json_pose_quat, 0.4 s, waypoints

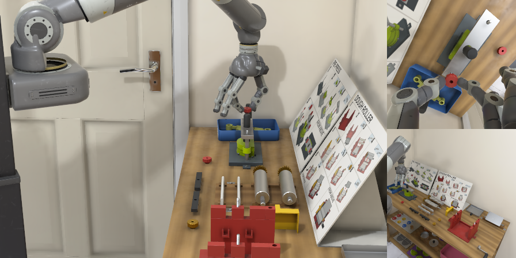R 730 111 948, -1 0 -100, -100 -4 1, 22, tips 0 -24 175, 30 101 173, 0 21 177, -30 94 176. Base. Camera -259 -1648 1551, 39 86 -32, 91 -41 0
{"arm": {"position": [0.730, 0.111, 0.948], "rotation": [0.003, 0.721, -0.693, -0.003], "gripper": 0.022, "thumb": [0.000, -0.024, 0.175], "index": [0.030, 0.101, 0.173], "middle": [0.000, 0.021, 0.177], "ring": [-0.030, 0.094, 0.176]}, "base": [0.000, 0.000, 0.000]}

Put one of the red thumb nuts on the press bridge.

{"arm": {"position": [0.730, 0.112, 0.947], "rotation": [0.001, 0.720, -0.693, 0.000], "gripper": 0.007, "thumb": [0.000, -0.015, 0.172], "index": [0.030, 0.094, 0.176], "middle": [0.000, 0.006, 0.172], "ring": [-0.030, 0.094, 0.177]}, "base": [0.001, 0.000, 0.000]}
